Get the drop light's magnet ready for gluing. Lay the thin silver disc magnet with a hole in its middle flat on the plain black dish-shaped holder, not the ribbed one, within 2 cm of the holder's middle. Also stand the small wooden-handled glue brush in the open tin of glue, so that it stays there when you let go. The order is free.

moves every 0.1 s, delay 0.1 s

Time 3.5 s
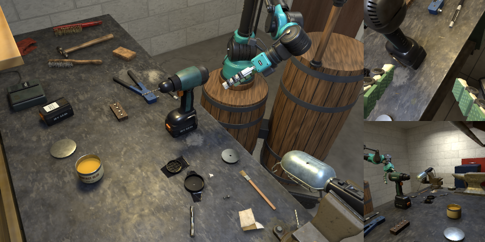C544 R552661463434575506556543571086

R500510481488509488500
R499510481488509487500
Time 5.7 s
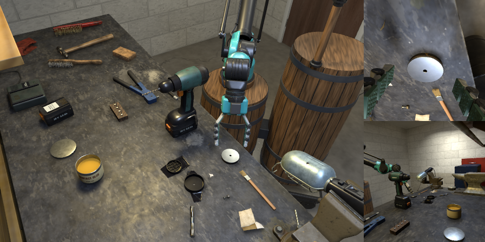C544 R550692423498591458600500494086

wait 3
R501498501
R501497501
hold
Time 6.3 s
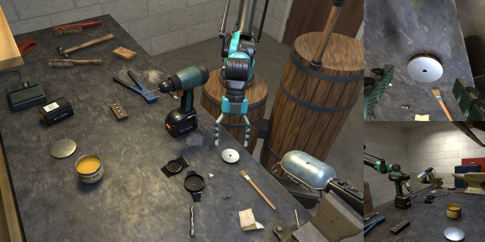C544 R550692423498591458600500494086

hold
R501500500
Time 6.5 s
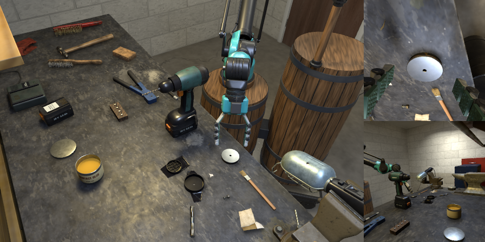C544 R550692423498591458600500494086

R501506495
R501513489
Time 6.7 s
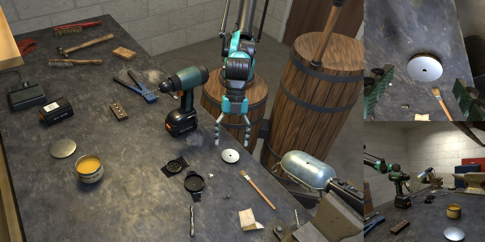C544 R550692423498591458600500494086

R501516488
R501516491
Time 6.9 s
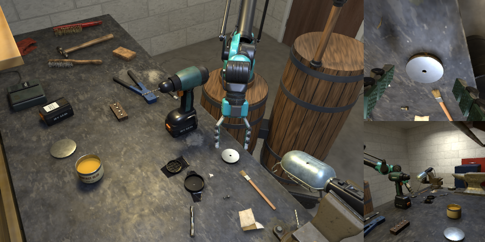C544 R550696420498591458600500494086

R500512494
R500508496
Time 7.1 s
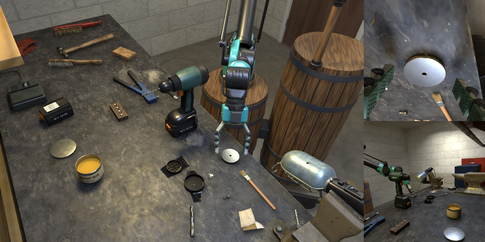C544 R550699418498591458600500494086

R500503499
R501500500
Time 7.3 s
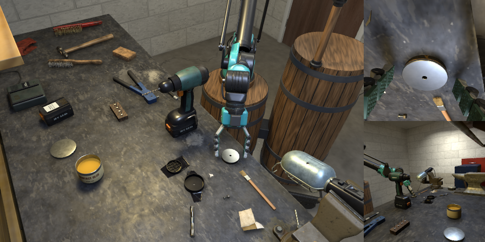C544 R550701417498591458600500494086

R501499501
R501499501500500500460
R500499501500500500460
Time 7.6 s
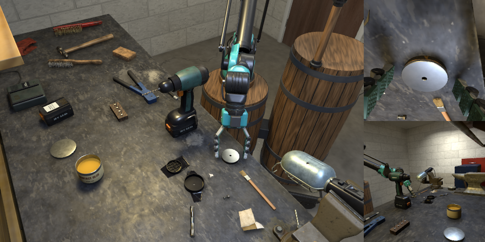C544 R550701417498591458600500494086

R500498501500500500460
hold
hold
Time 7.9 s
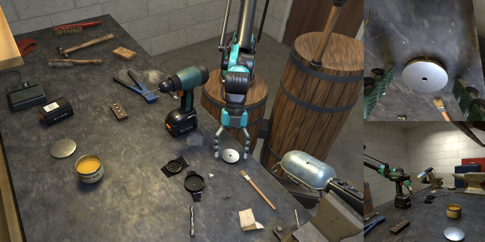C544 R550701417498591458600500494084

R501499501500500500460
R501499501500500500460
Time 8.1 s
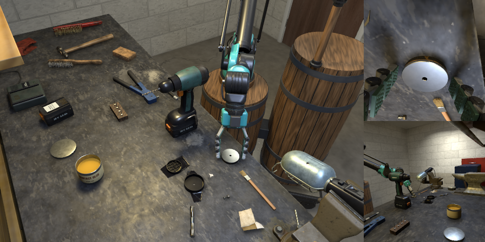C544 R550701417498591458600500494069

R501499501500500500490
R501499501500500500490
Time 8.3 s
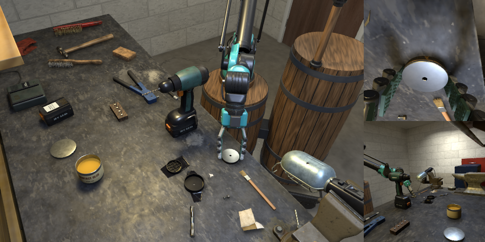C544 R550701417498591458600500494062

R501499501500500500490
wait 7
R506499502
R513499503
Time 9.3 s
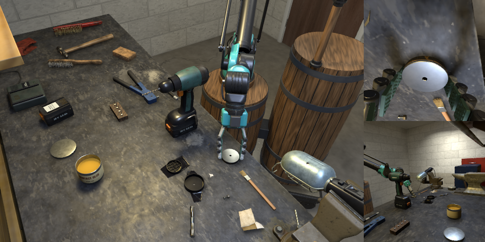C544 R550701417498591458600500494062

R522499505
R529498506
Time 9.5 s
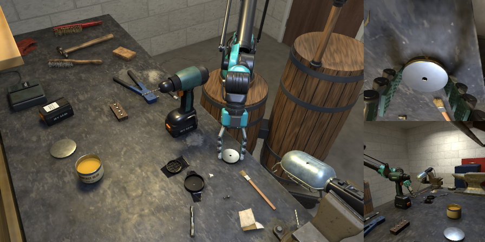C544 R552701418497590457600501494062

R531498506
R532498506
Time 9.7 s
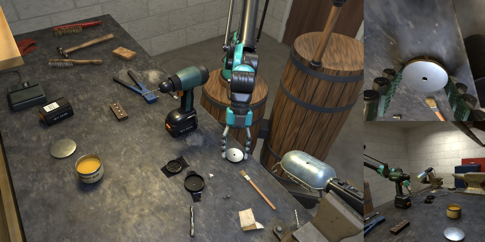C544 R555701418496590457600501493062

R535498507
R533499507
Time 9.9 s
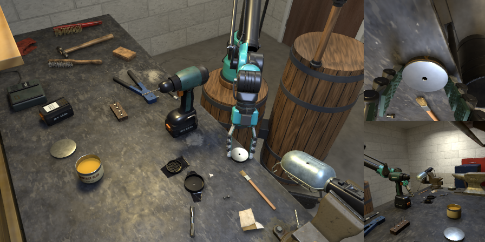C544 R562701419494590457600502491062

R530499507
R531499507501496497500
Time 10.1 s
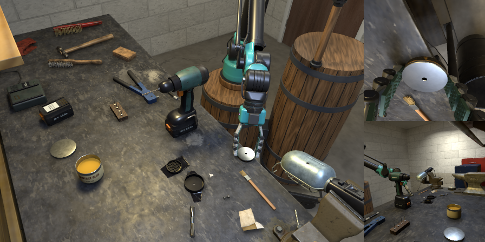C544 R567701421494590457600502491062

R530499506
R528498506
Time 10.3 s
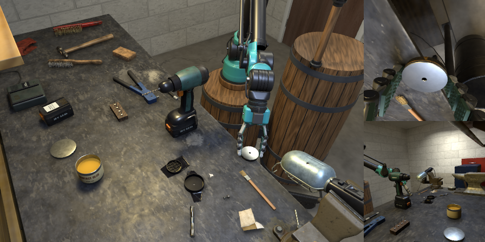C544 R571701421494590457600503492062

R513498504
hold
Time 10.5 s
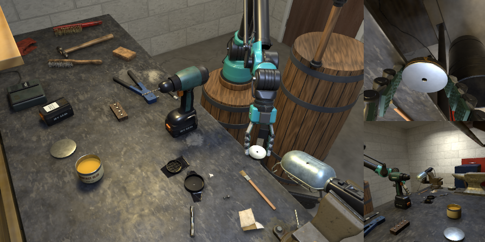C544 R577701422497591458600500495062

hold
hold
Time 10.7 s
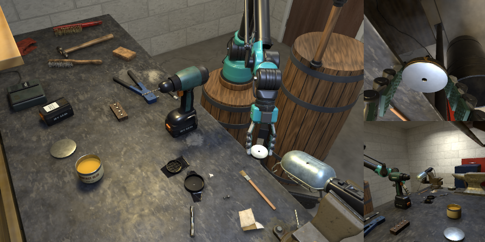C544 R577701423498591458600500495062

hold
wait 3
R500486501
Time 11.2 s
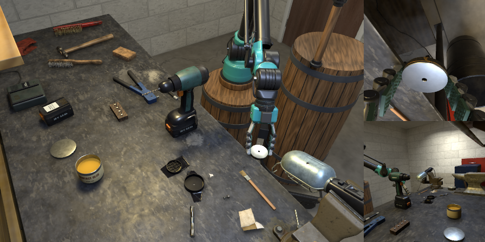C544 R577701423498591458600500495062

R499473500500501500500
R488465494500504500500
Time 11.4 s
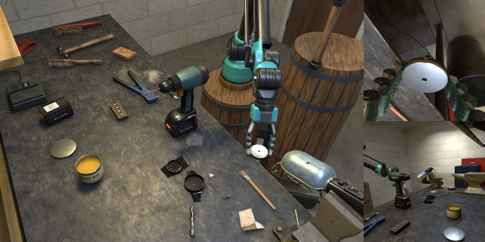C544 R577698422498591458600500495062

R474465486499507500500
R461473478499509500500
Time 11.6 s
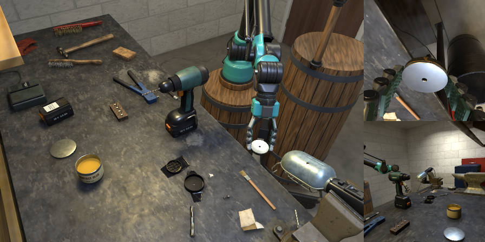C544 R573690421496591458600500491062

R454483474499510501500
R452491472499512501500
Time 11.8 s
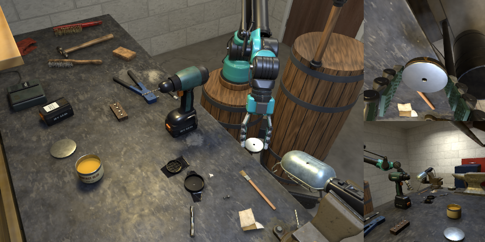C544 R564686415494591459599499484062

R452495473499512500500
R451498473500512500500
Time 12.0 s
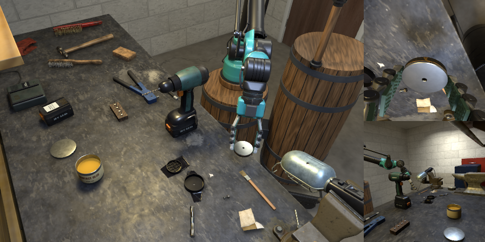C544 R556685411491591459597500478062

R451499473500513501500
R452500472499513501500
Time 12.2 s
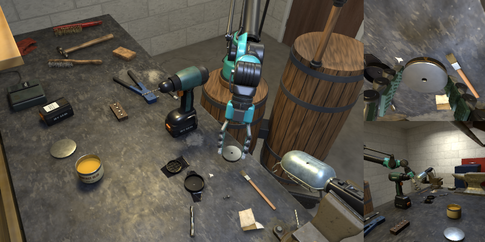C544 R543684403487591461594499467062

R453501473499511501500
R457503476499509501500
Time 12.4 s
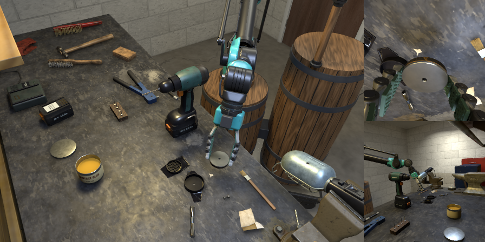C544 R532685397483591462591499458062

R465503480499507501500
R475504486499505501500
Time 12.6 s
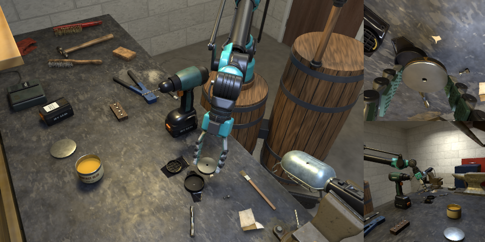C544 R523686392481591463588500453062

R485505491500503500500
R493503496
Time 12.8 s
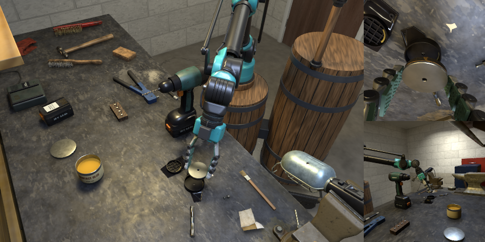C544 R518687389479591463587500450062

hold
R501497502499500501500
